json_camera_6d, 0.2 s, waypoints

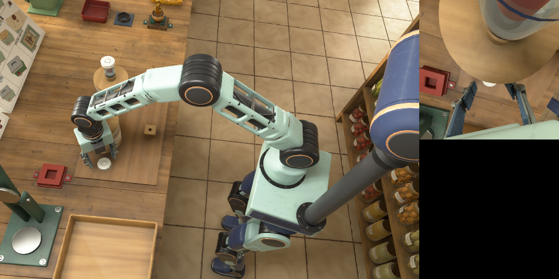R -364 64 1175, -12 49 86, 87 -37 33, 70. Base. Camera 1147, 12 -49 -86
{"arm": {"position": [-0.364, 0.064, 1.175], "rotation": [-0.481, -0.789, 0.382, 0.869, -0.369, 0.330], "gripper": 0.070}, "base": [0.000, 0.000, 0.000]}

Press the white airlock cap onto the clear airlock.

{"arm": {"position": [-0.364, 0.064, 1.175], "rotation": [-0.481, -0.789, 0.382, 0.869, -0.370, 0.330], "gripper": 0.070}, "base": [0.000, 0.000, 0.000]}
